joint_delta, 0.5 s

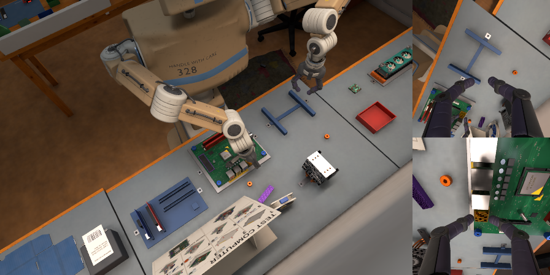R joints 103 -16 -127 59 -43 33 -14, 430 48 854, -5 25 -97, -98 -20 0, 27, tips 0 -22 146, 0 22 146. L joints 140 50 -125 129 -75 25 28, 310 330 991, 0 0 -100, 71 71 0, 24, tips 0 21 146, 0 -20 146. Torso joints 469. Base. Camera 794 -205 1866, -46 11 -88, 39 92 -8

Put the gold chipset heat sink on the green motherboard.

R512503507507494505502501t500500500i500499500 Li500501500 B500500500
